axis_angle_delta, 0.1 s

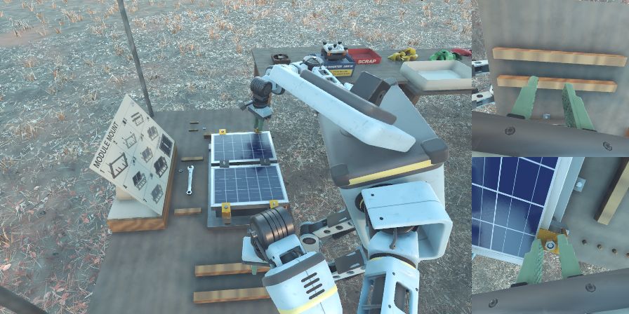R 400 -362 931, 1 1 -100, 65 -76 0, 21. L 365 331 988, 1 0 -100, 100 1 1, 34. Base. Camera 405 607 1643, 8 -72 -69, -99 -10 0

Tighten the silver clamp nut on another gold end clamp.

right position: 0.0 0.0 0.0; rotation: -0.01 0.00 1.00 28.6
left position: 0.0 0.0 0.0; rotation: 0.69 -0.25 0.68 0.2
base: 0.0 0.0 0.0
